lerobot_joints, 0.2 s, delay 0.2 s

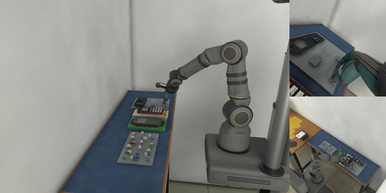R joints -10 2 -39 125 -47 31 101, 399 -248 23, 25 2 -97, 5 -100 -1, 0, tips 15 31 91, 16 45 92, 6 37 58. Torso joints 400. Base. Camera 277 1026 538, 17 -92 -35, -98 -18 0
{"j1.pos": -10.4, "j2.pos": 2.4, "j3.pos": -39.1, "j4.pos": 124.7, "j5.pos": -47.4, "j6.pos": 31.4, "j7.pos": 100.6, "grip.pos": 0, "thumb_x.pos": 14.6, "thumb_y.pos": 30.9, "thumb_z.pos": 91.0, "index_x.pos": 15.6, "index_y.pos": 45.2, "index_z.pos": 92.2, "middle_x.pos": 5.6, "middle_y.pos": 36.5, "middle_z.pos": 57.7, "t1.pos": 399.6, "forward.pos": 0.0, "left.pos": 0.0, "turn_left.pos": 0.0}

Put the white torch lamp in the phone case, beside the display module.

{"j1.pos": -14.4, "j2.pos": -1.0, "j3.pos": -35.2, "j4.pos": 121.1, "j5.pos": -20.7, "j6.pos": 28.0, "j7.pos": 48.1, "grip.pos": 0, "thumb_x.pos": 14.5, "thumb_y.pos": 34.7, "thumb_z.pos": 89.5, "index_x.pos": 15.9, "index_y.pos": 42.4, "index_z.pos": 90.8, "middle_x.pos": 5.5, "middle_y.pos": 36.5, "middle_z.pos": 57.9, "t1.pos": 399.6, "forward.pos": 0.0, "left.pos": 0.0, "turn_left.pos": 0.0}
